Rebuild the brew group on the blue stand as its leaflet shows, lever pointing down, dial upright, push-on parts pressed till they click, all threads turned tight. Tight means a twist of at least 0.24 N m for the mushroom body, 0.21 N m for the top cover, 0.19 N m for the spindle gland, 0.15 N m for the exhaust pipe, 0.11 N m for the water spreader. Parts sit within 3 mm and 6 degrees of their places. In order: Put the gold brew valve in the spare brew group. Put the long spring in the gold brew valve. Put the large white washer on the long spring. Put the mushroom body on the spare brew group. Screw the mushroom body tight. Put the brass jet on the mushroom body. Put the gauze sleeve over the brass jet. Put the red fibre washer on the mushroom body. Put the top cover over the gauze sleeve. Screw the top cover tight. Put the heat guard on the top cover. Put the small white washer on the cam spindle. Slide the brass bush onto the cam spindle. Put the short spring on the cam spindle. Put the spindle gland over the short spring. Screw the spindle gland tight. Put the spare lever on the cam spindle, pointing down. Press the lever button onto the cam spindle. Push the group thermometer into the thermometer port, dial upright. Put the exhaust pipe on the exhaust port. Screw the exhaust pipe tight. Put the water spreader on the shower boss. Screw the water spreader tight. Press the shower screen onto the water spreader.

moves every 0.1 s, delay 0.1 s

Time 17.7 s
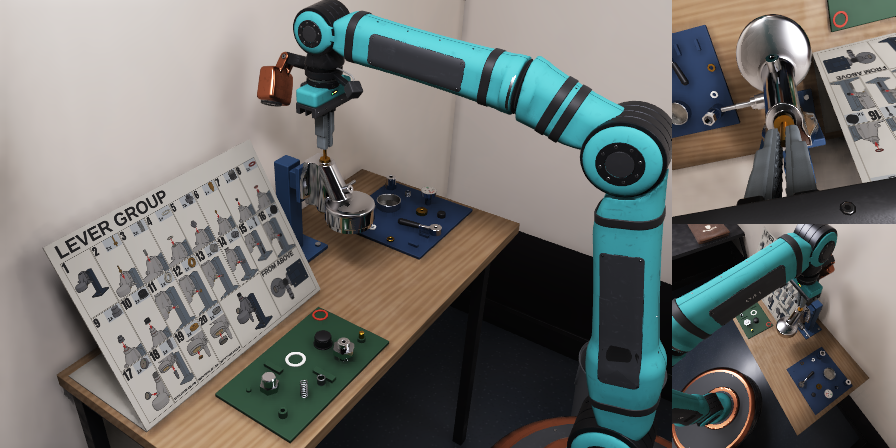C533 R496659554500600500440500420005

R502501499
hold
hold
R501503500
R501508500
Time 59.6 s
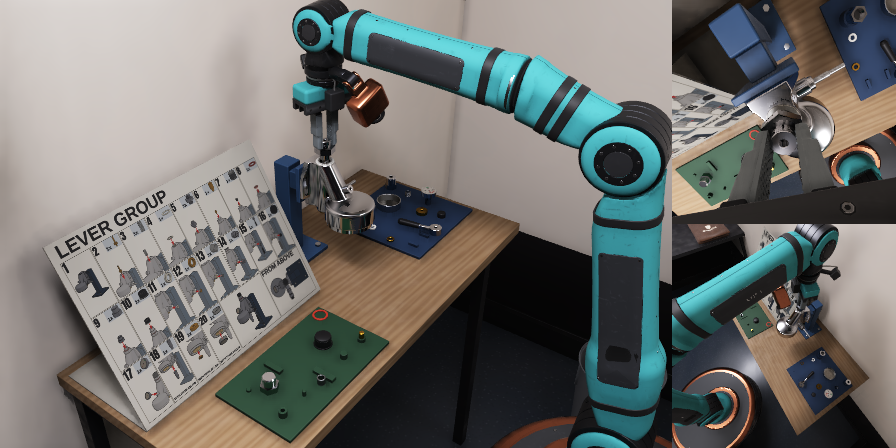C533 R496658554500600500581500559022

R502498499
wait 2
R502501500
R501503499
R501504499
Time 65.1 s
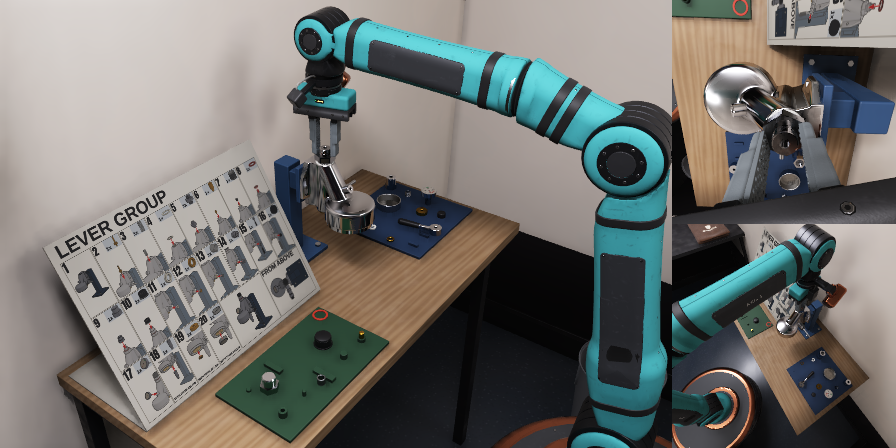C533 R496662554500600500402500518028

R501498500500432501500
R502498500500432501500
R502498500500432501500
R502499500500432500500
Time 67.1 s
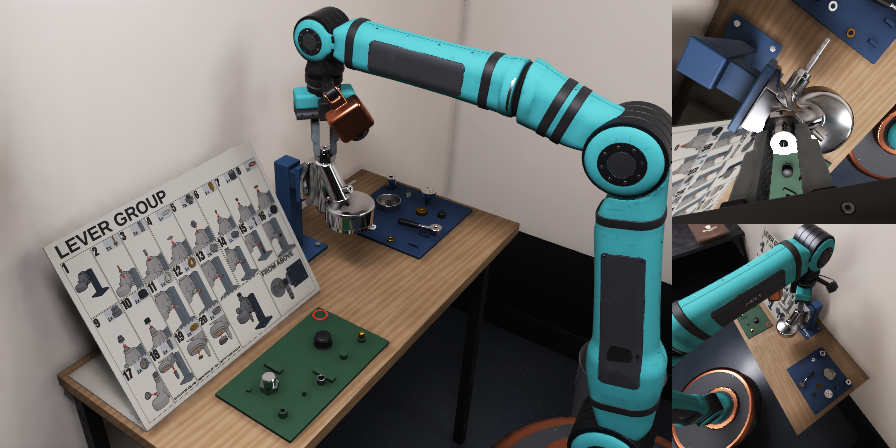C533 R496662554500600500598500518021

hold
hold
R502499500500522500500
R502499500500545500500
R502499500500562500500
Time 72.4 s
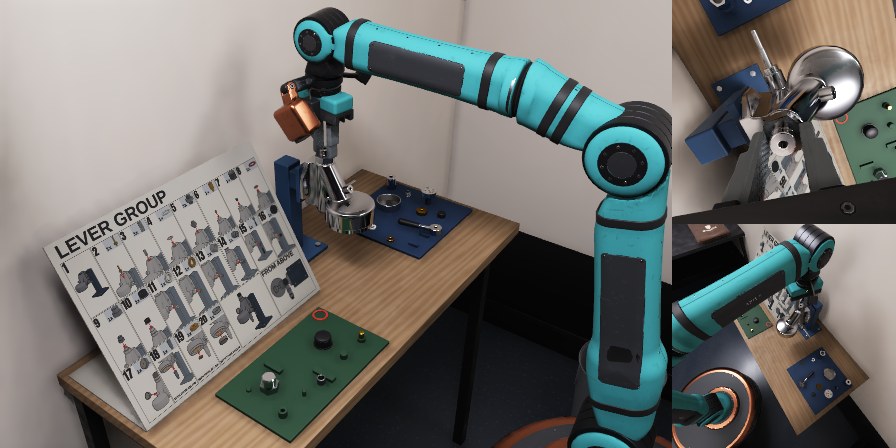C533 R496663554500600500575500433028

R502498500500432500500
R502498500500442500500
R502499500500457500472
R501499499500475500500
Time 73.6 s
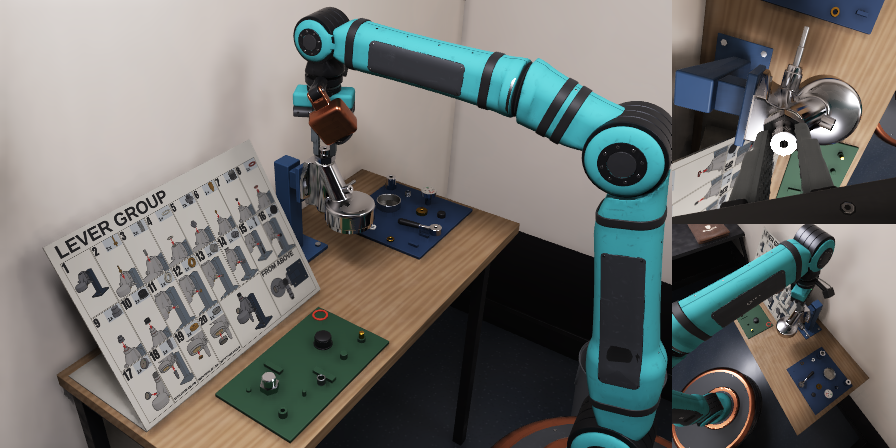C533 R496662554500600500594500466021

R502499499500569500500
R502499499499569500500
R502499500499569500500
R502499500499569500500
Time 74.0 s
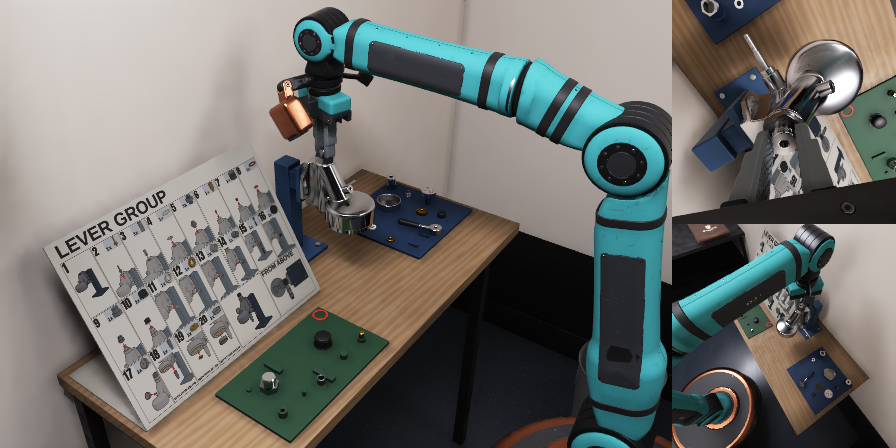C533 R496663554500600500540500408021

R502499500499569500500
R502499500500569500500
R502499499500569500500
R502499500500569500500
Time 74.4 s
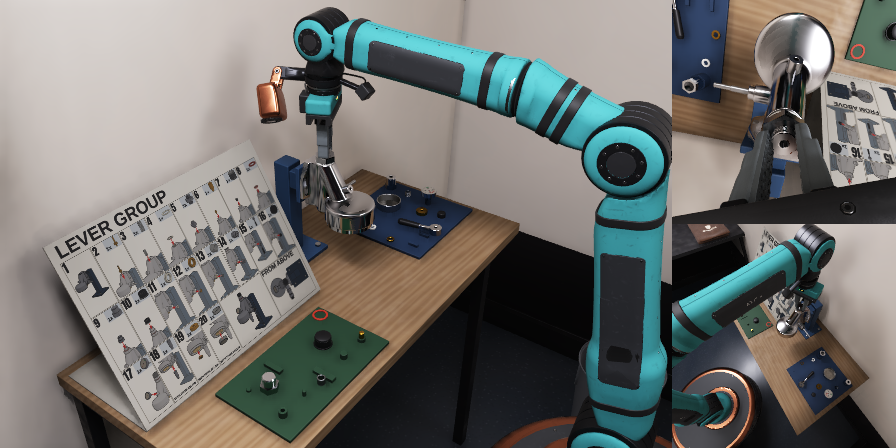C533 R496663554500600500470500405021

R502499500500568500500
R502499500500568500500
R502499500500568500500
R502499500500568500500
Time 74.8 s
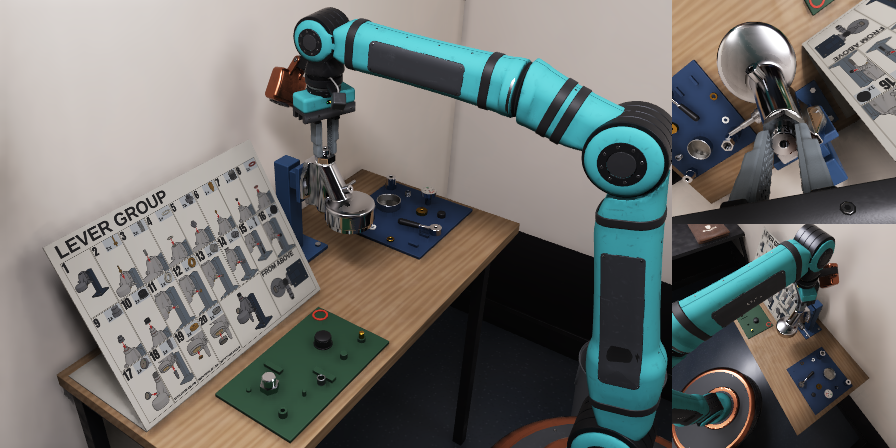C533 R496663554500600500406500466021

R502499500500568500500
R502499500500569500500
R502499500500569500500
R502499500500568500500
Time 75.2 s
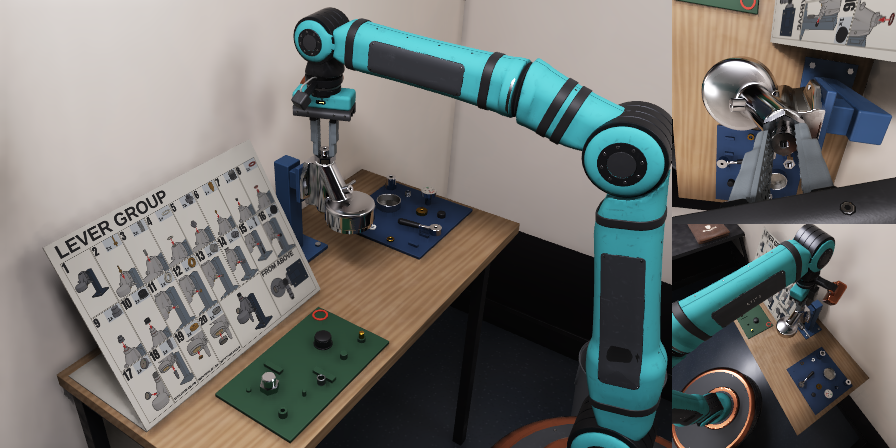C533 R496663554500600500411500546021

R502499500500568500500
R502499500500568500500
R502499500500569500500
R502499500500561500500
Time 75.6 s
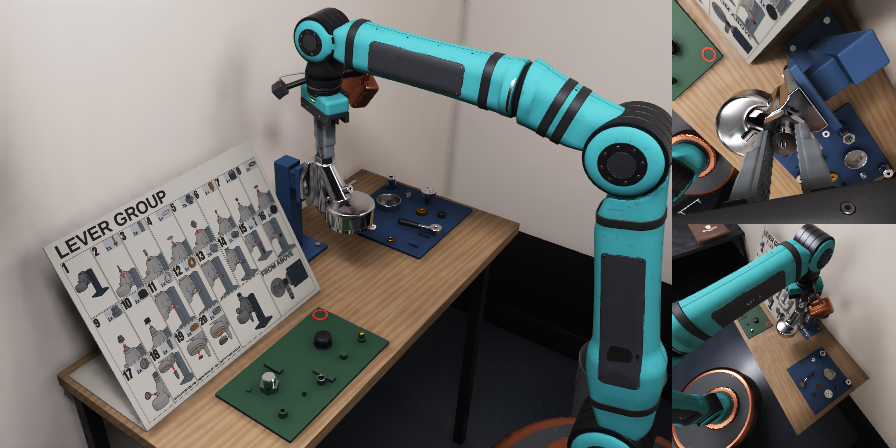C533 R496663554500600500462500593021

R502499500500546500500
R502499499500529500510
R502499499500514500507
hold
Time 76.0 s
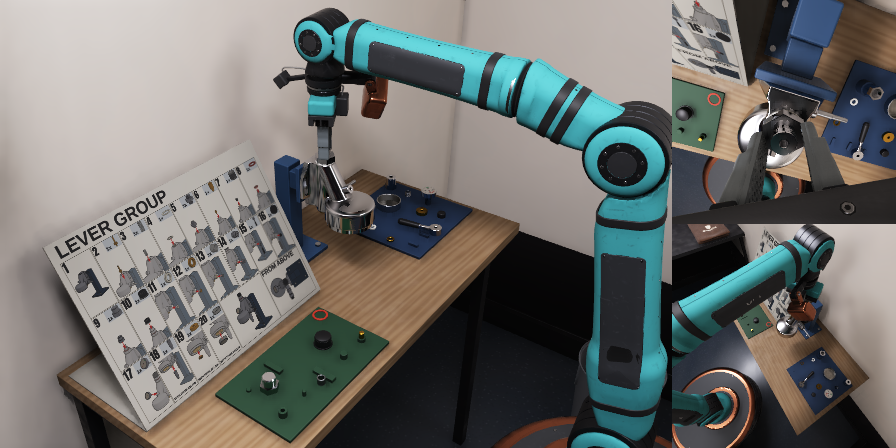C533 R496663554500600500514500599031

R502498500500501500500
hold
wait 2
R501499499500477500500
R501499499500454500500
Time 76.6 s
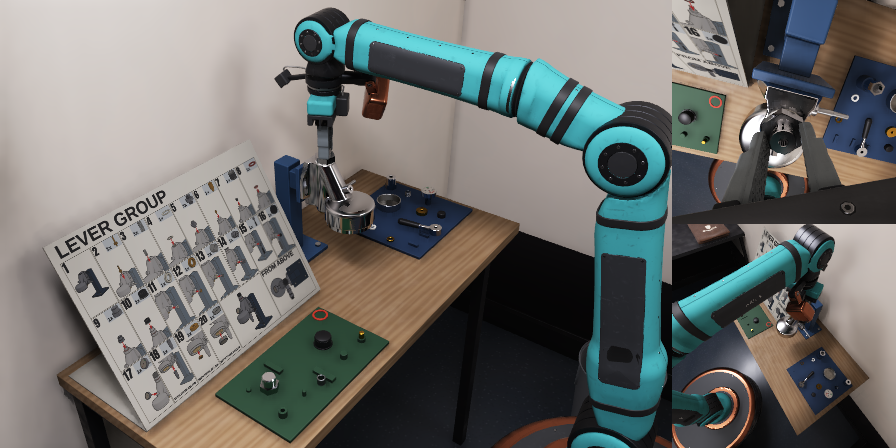C533 R496663554500600500516500599028

R501499500500437500500
R501499500500433500500
R502499500500432501500
R502499500500431501500
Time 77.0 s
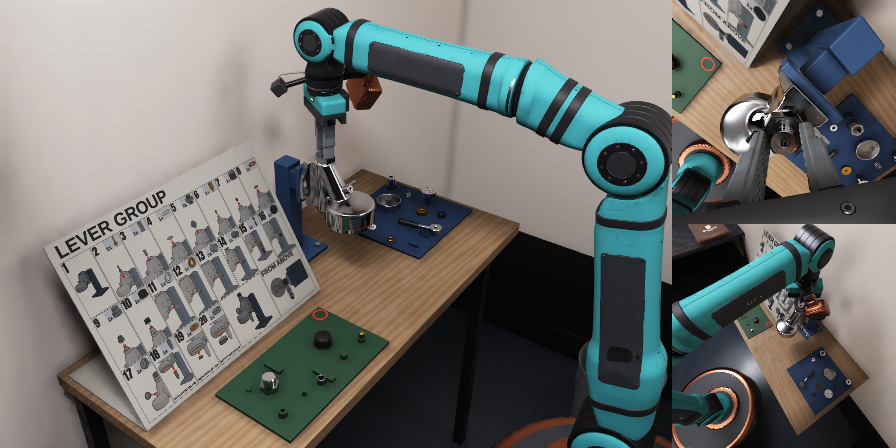C533 R496663554500600500456500590028

R502498500500431501500
R501498500500431500500
R501498499500431500500
R501499499500431500500
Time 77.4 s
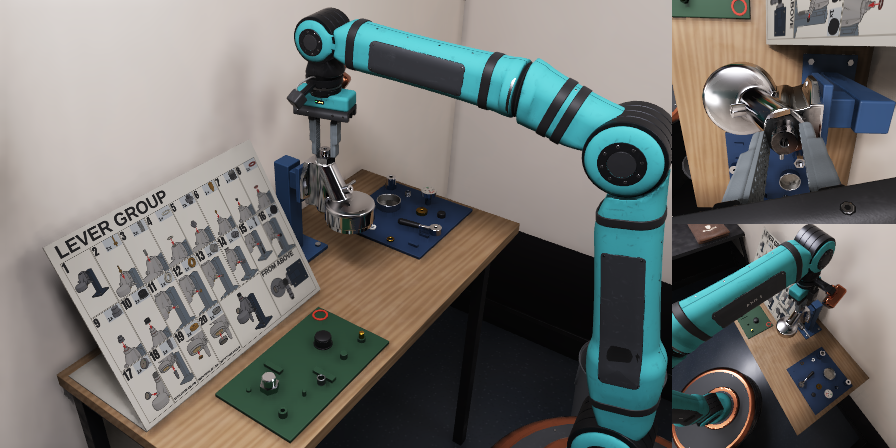C533 R496663554500600500402500519028

R502499499500432501500
R502499500500432501500
R502498500500432501500
R501498500500431501500
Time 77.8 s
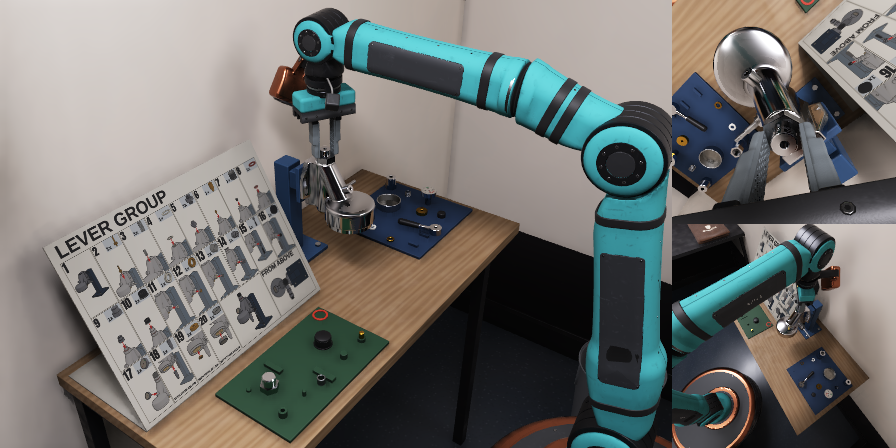C533 R496663554500600500419500441028

R501498500500431500500
R501499500500431500500
R501499500500431500500
R502499499499431500500
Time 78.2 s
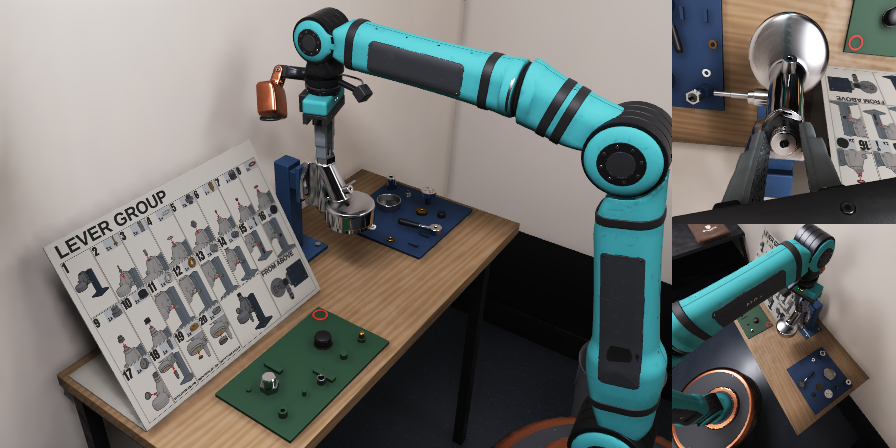C533 R496663554500600500478500402028

R502499499499432500500
R502499499500432500500
R501499500500434500500
R501498500500447500500
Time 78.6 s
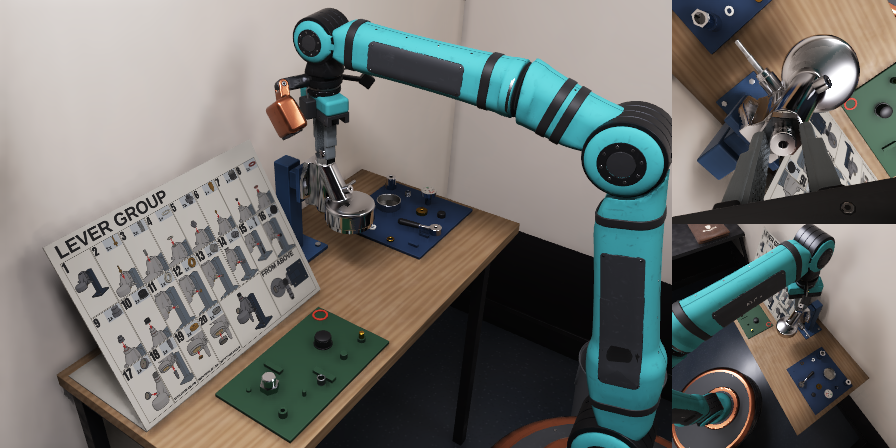C533 R496663554500600500564500423028

R501498500500464500472
R502498500500481500500
hold
hold
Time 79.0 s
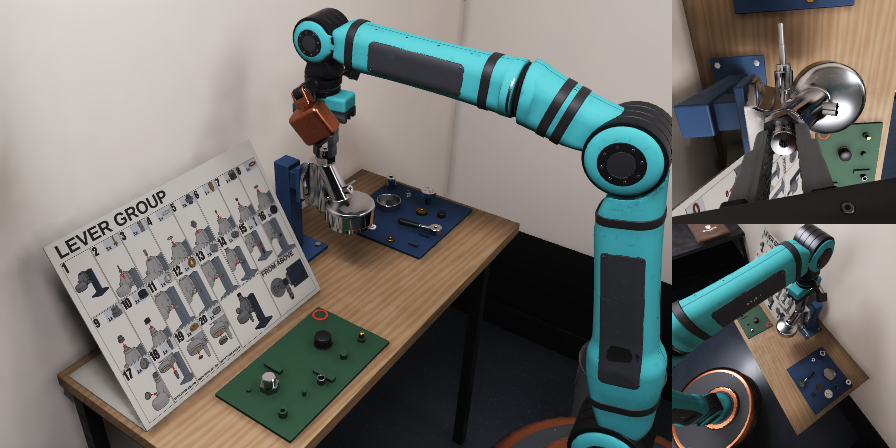C533 R496663554500600501590500456021

hold
hold
R502499499500523500500
R502499500500546500500
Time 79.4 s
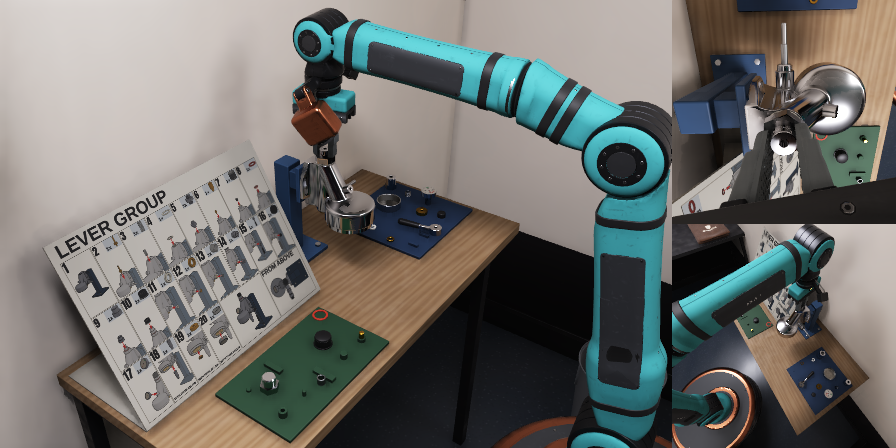C533 R496663554500600500588500452021

R502499500500563500500
R502499500500568500500
R502499500500569500500
R502499500500569500500
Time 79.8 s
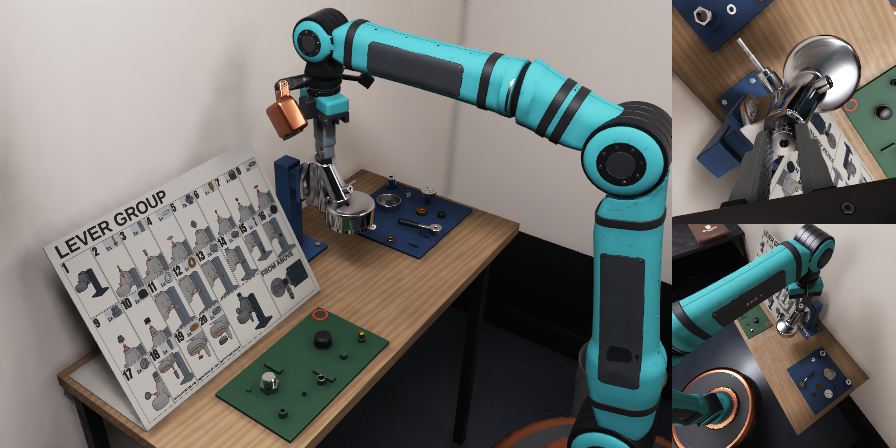C533 R496663554500600500531500405021

R502499500500569500500
R502499500500570500500
R502499500500570500500
R502499500500570500500
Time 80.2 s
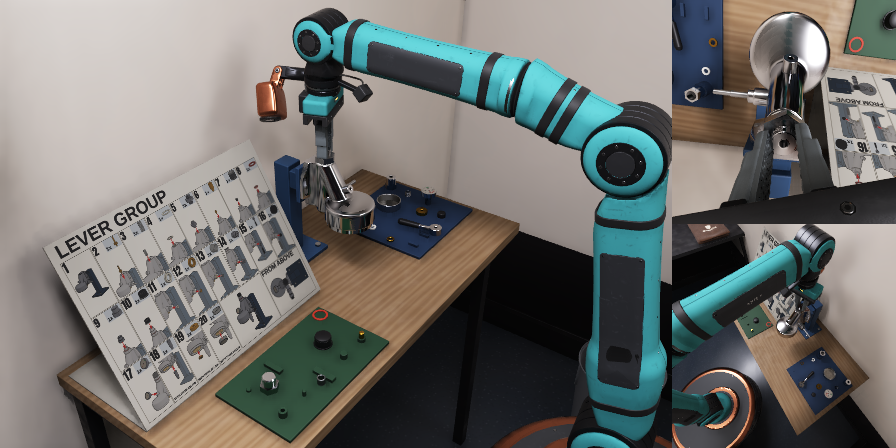C533 R496663554500600500451500413021

R502499500500570500500
R502499500500570500500
R502499500500570500500
R502499500500569500500
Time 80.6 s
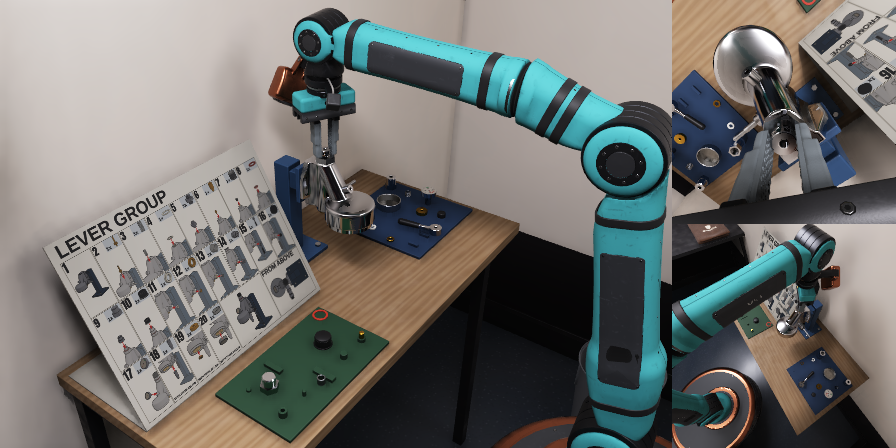C533 R496663554500600500406500466021

R502499500500569500500
R502499499500569500500
R502499499500570500500
R502499499500570500500
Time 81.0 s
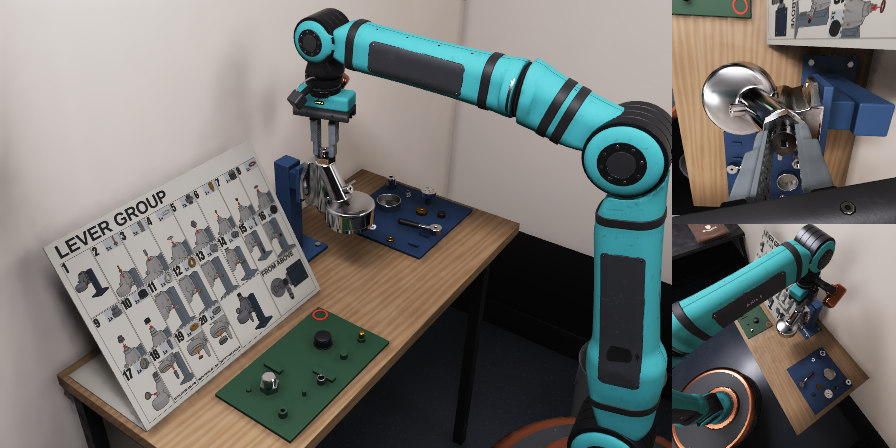C533 R496663554500600500416500555021

R502499499500570500500
R502499500500569500500
R502499500500566500500
R502499499500553500500
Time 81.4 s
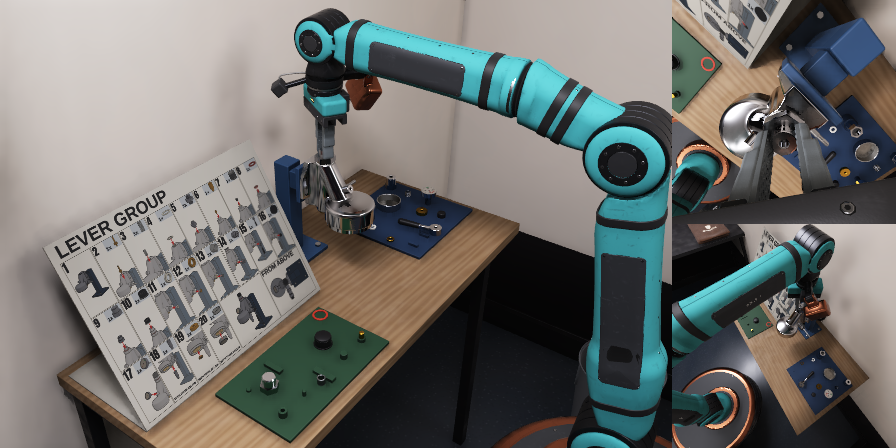C533 R496663554499600500473500596021

R502499499500537500500
R501499499500521500500
hold
hold
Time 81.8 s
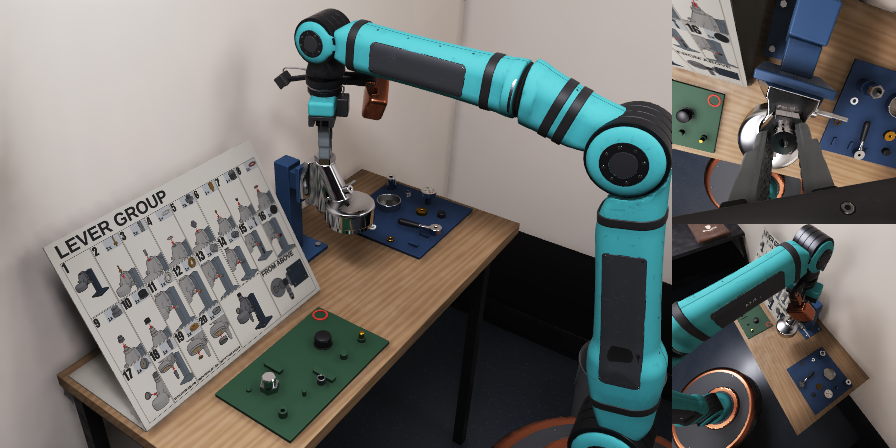C533 R496663554500600501514499599022

hold
hold
R502498500499501500510
R502498500499501500507
hold
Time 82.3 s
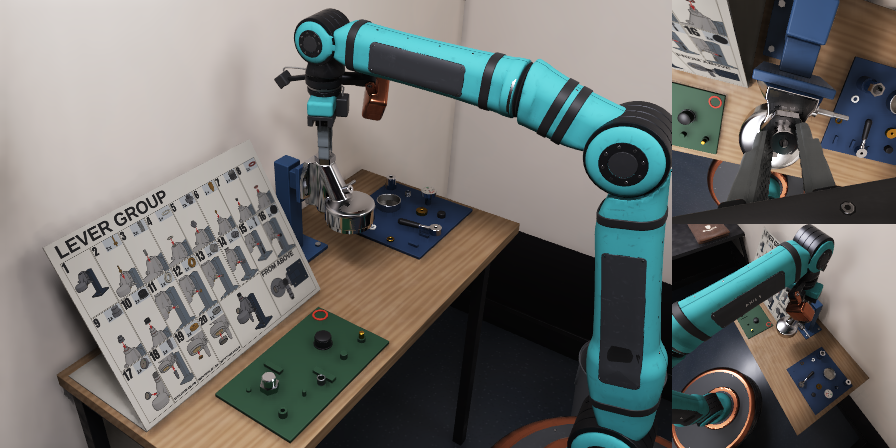C533 R496663554500600500516500599030

R501499500
hold
hold
R501494499
R502486499
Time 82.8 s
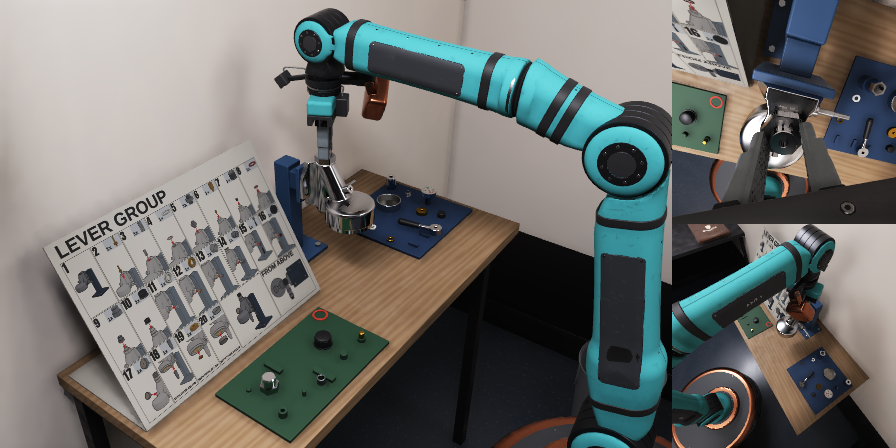C533 R496663554500600500516500599028

R502481496501496501500
R501480490503489503500
R501484479505478505500
R501490468507466507500
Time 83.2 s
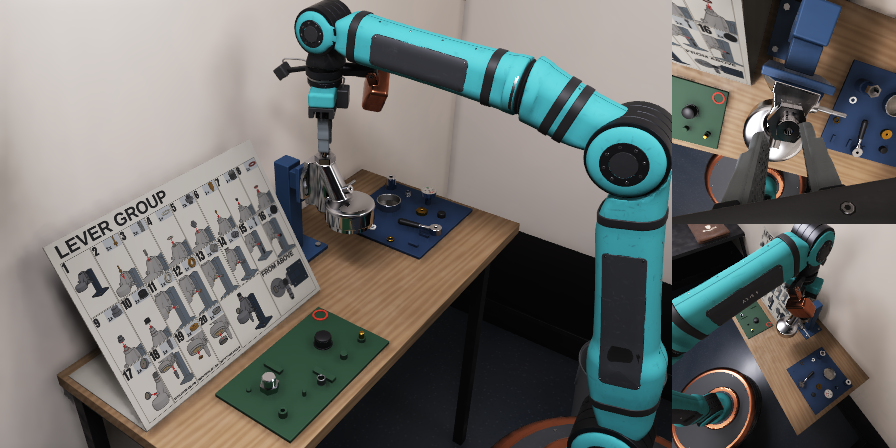C533 R496657551497600502505498600028

R503501459509455507500
R506514452510447506500
R509528450509444502500
R513541452507446498500
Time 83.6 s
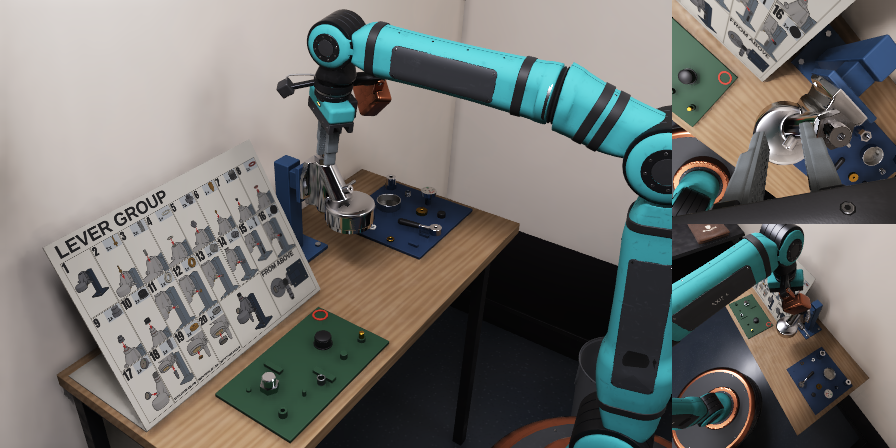C533 R497661536488599508450487585028

R515550455506448495496
R516555458505449494500
R517556458504448494500
R517556458503447494500
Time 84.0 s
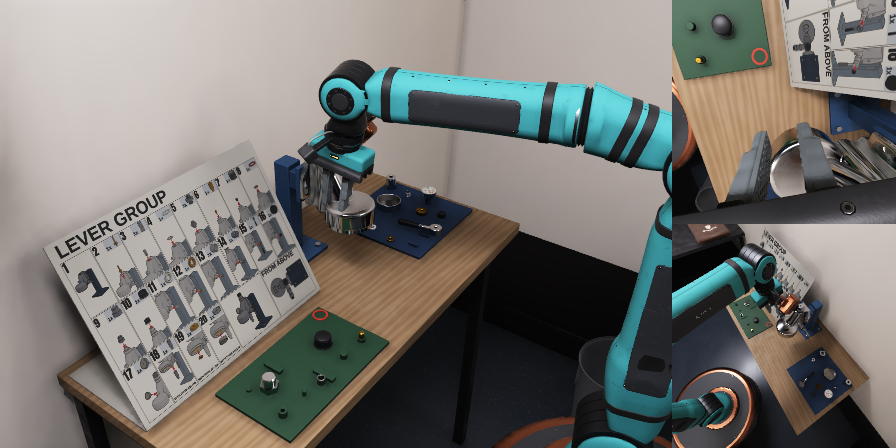C533 R502679521489599508409487539024

R517556458502445494500
R517556458501444495500
R517556460500445494500
R517555461500447494500
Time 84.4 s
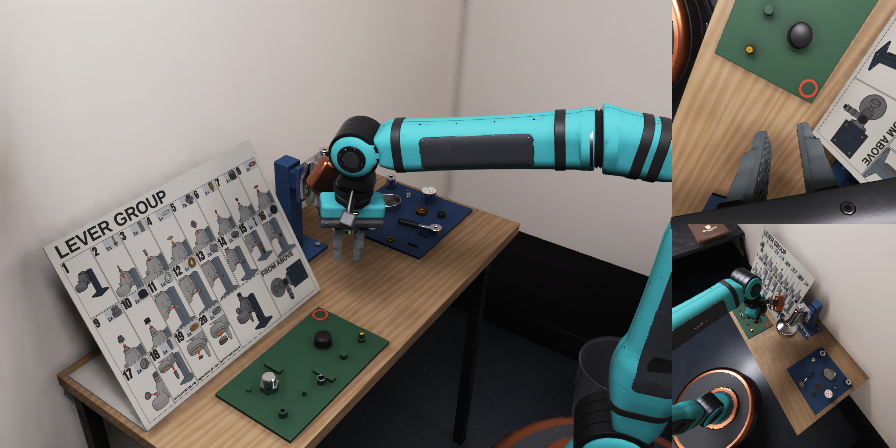C533 R507699507493600504404494474024

R515551465499451494500
R514544469499457495500
R511534476498466496500
R508523483498476498500
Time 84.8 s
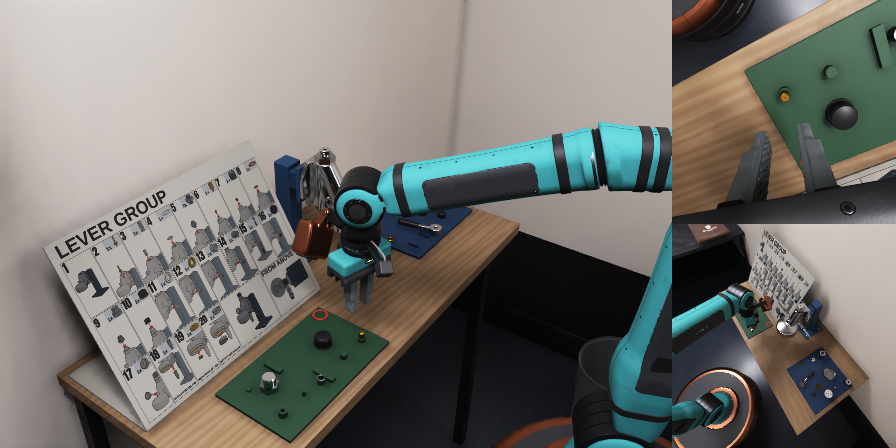C533 R511714497498600501427500432024

R506514490499485499500
hold
R502502497
hold
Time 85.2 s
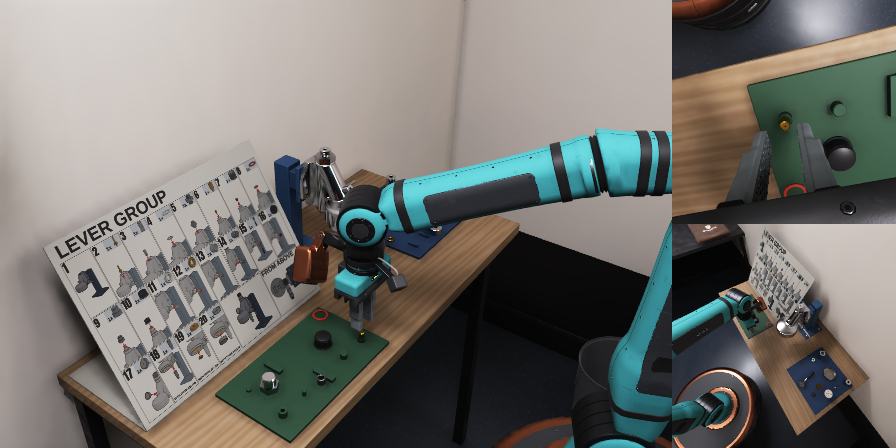C533 R513719493500600500440500420024

hold
hold
R501498500
hold
hold
R500498500
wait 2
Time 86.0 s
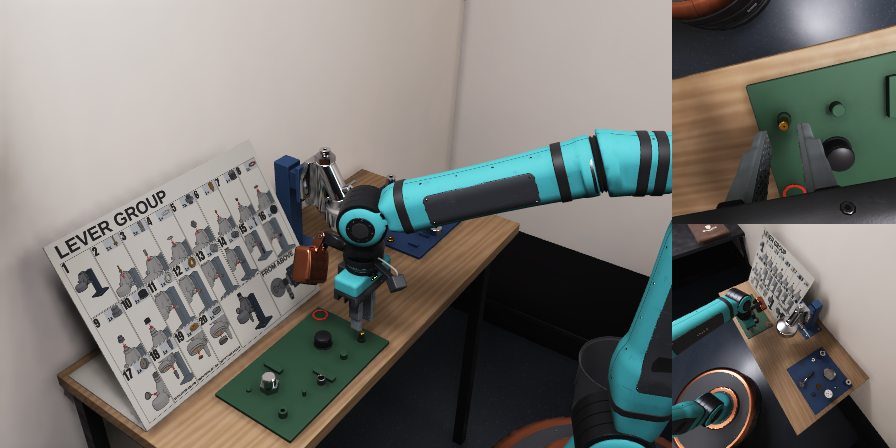C533 R513719493500600500440500420024

hold
R502506500
R502512500
R502516500
R501515500
